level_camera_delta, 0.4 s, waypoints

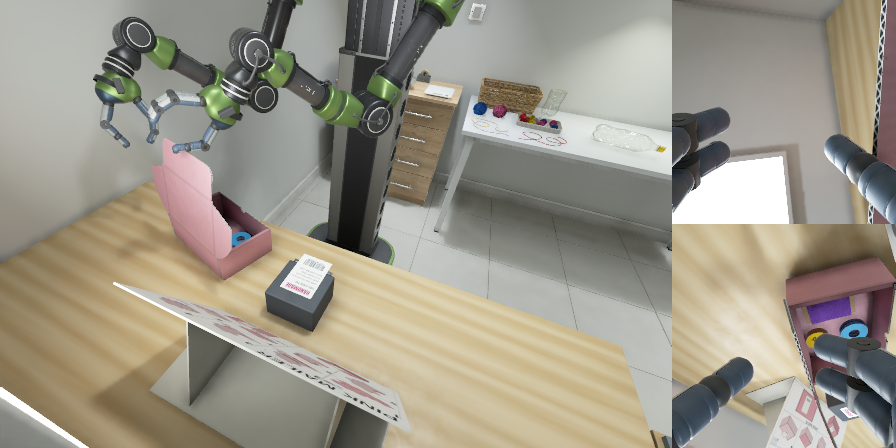R -471 360 720, 24 91 -33, 79 2 62, 37, tips 0 -28 145, 12 27 146, -12 27 147. L -316 277 587, -78 33 -52, 28 94 18, 58, tips 0 34 145, 12 -41 146, -12 -41 146. Base. Camera 619, 5 64 77, 100 -7 0

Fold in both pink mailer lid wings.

R499501499500500500501t500500500i500500500m500500500 L533543535488500517515t500515500i500499500m500500500 B500500500
